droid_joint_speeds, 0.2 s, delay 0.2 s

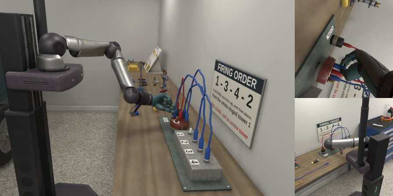R joints -52 96 -55 107 6 -77 -13, 628 69 908, 89 -25 -37, 28 96 3, 7, tips 15 36 123, 23 57 125, 6 58 126, -10 43 56, -22 42 51. Torso joints 798. Base. Camera 524 -989 1329, -3 95 -32, 100 5 5

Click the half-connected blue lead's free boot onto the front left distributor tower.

[-0.04, -0.05, -0.03, 0.07, 0.00, -0.08, 0.00, 1.00, -0.021, -0.101, 0.101, 0.013, 0.063, 0.044, 0.004, 0.066, 0.056, 0.000, 0.000, 0.000, 0.000, 0.000, 0.000, 0.000, 0.000, 0.000, 0.00]
